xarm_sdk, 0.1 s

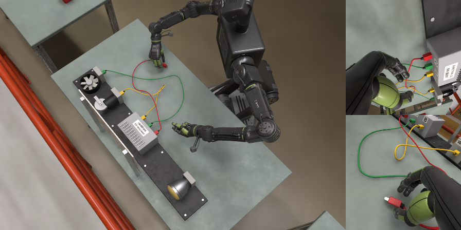R 421 -143 34, -24 22 -95, 48 87 9, 28, tips 15 25 124, 24 68 125, 6 69 125, -10 40 66, -21 39 60. L 418 334 155, 76 -65 -6, 9 1 100, 25, tips 15 -27 125, 24 -67 125, 6 -67 125, -10 -40 66, -22 -39 59. Base. Camera 478 998 1787, -3 -41 -91, -99 16 -3
right.set_servo_cartesian([420.8, -143.4, 33.6, 174.8, -18.3, 153.0])
right.set_gripper_position(252)
right.move_thumb(14.8, 24.9, 123.9)
right.move_index(24.1, 68.2, 124.9)
right.move_middle(6.2, 68.6, 125.2)
right.move_ring(-9.7, 39.9, 65.9)
right.move_little(-21.3, 38.8, 59.7)
left.set_servo_cartesian([417.7, 334.3, 154.9, 93.7, 3.6, 49.7])
left.set_gripper_position(221)
left.move_thumb(14.8, -26.8, 124.5)
left.move_index(23.5, -66.7, 124.9)
left.move_middle(6.4, -66.8, 125.0)
left.move_ring(-10.1, -40.2, 65.9)
left.move_little(-21.6, -38.7, 59.4)
base.move(0.0, 0.0, 0.0)

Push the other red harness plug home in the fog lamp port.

right.set_servo_cartesian([417.6, -140.6, 21.6, 174.9, -18.2, 153.0])
right.set_gripper_position(249)
right.move_thumb(14.9, 24.9, 123.9)
right.move_ring(-9.7, 39.9, 65.6)
right.move_little(-21.0, 38.9, 59.2)
left.set_servo_cartesian([418.1, 334.5, 154.7, 93.7, 3.5, 49.7])
left.set_gripper_position(220)
left.move_thumb(14.5, -26.9, 124.4)
left.move_index(23.5, -66.8, 124.9)
left.move_middle(6.3, -66.0, 125.3)
left.move_ring(-10.1, -40.2, 66.0)
left.move_little(-21.3, -38.8, 59.5)
